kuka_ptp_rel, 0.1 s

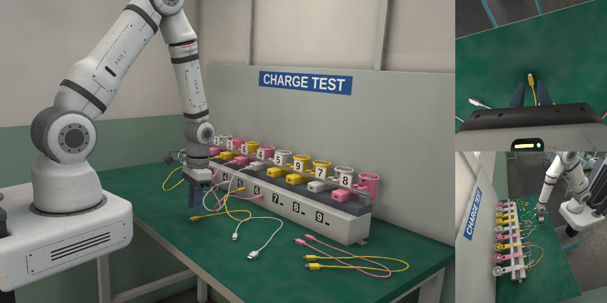R joints 5 33 133 3 17 -170, 420 -30 45, -6 2 -100, 32 95 0, 26. Torso joints 533. Base. Camera -308 -822 472, 72 66 -23, 68 -73 2

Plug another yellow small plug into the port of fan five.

PTP_REL {A1 -0.06, A2 0.96, A3 -0.43, A4 0.10, A5 -0.50, A6 -0.04}
